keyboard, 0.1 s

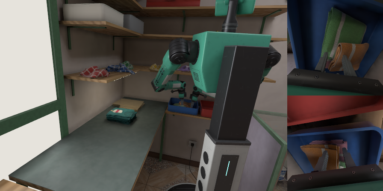R 516 516 1519, -6 94 32, -27 30 -92, 40. L 423 504 1542, 23 95 23, 26 -29 92, 40. Base. Camera 1387, 1 28 96, 100 -5 0

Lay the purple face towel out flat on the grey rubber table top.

R> r12 s1 i1 L> r10 s1 i1
